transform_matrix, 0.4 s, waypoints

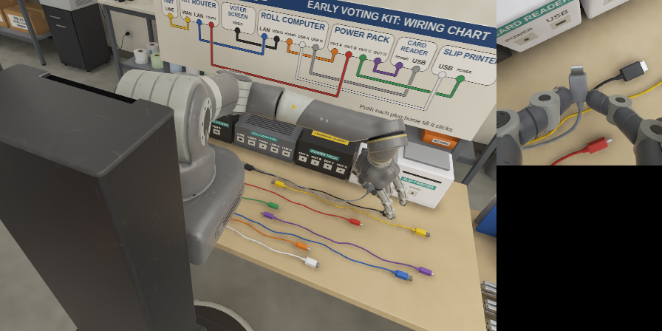R 547 -371 92, 37 -12 -92, -47 -88 -8, 12, tips 0 -19 176, 30 94 176, 0 17 178, -30 95 176. Base. Camera -259 -246 775, 71 25 -66, 38 -92 6
matrix: 0.800 -0.468 0.375 0.547 -0.459 -0.880 -0.119 -0.371 0.386 -0.077 -0.919 0.092; gripper: 0.012; thumb: 0.000 -0.019 0.176; index: 0.030 0.094 0.176; middle: 0.000 0.017 0.178; ring: -0.030 0.095 0.176
base: 0.000 0.000 0.000

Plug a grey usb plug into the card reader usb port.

matrix: 0.863 -0.157 0.480 0.557 -0.183 -0.983 0.009 -0.387 0.471 -0.095 -0.877 0.081; gripper: 0.000; thumb: 0.000 -0.007 0.171; index: 0.030 0.095 0.176; middle: 0.000 0.000 0.171
